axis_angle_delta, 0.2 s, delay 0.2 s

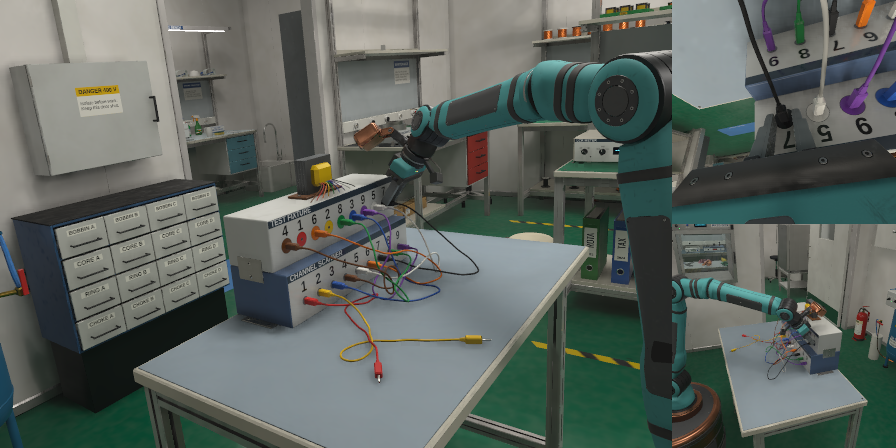R 809 -249 174, 57 8 -82, -13 99 0, 23. Camera -41 804 481, 68 -68 -26, -72 -69 -9

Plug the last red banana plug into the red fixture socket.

position: -0.3 0.1 0.2; rotation: -0.15 -0.99 0.02 0.6; gripper: 2.4
